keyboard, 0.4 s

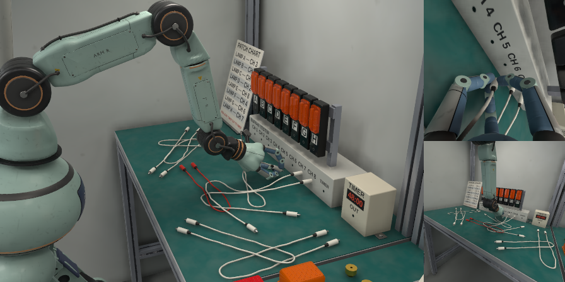R 192 649 1278, 80 52 29, 54 -42 -73, 5, tips 0 -8 144, 4 11 141, -10 -7 141. Base. Camera 681, -1 40 92, 100 2 0

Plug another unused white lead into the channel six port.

> d4 r2 w3 i1 q2 l4 z9
